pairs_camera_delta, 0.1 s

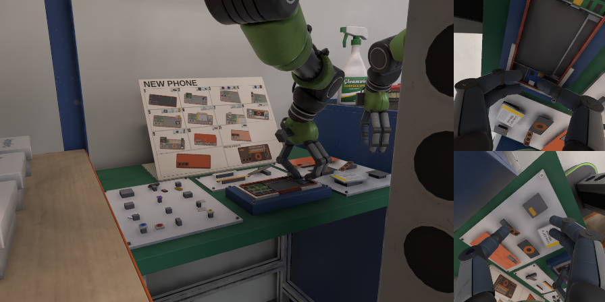R 378 -19 863, 1 97 23, -5 23 -97, 65, tips 0 -42 146, 12 40 147, -12 40 147. L 182 67 774, 13 99 10, -66 1 75, 22, tips 0 20 129, 12 -19 131, -12 -19 130. Base. Camera 271, -2 -97 -23

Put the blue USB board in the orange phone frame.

R: grip=+1 thumb thumb_x=+0 thumb_y=+0 thumb_z=+0 index index_x=+0 index_y=+0 index_z=+0 middle middle_x=+0 middle_y=+0 middle_z=+0 | L: position x=+1 y=+1 z=-1 rotation rx=-0.1 ry=+0.0 rz=+0.0 grip=+1 thumb thumb_x=+0 thumb_y=+0 thumb_z=+0 index index_x=+0 index_y=+0 index_z=+0 middle middle_x=+0 middle_y=+0 middle_z=+0
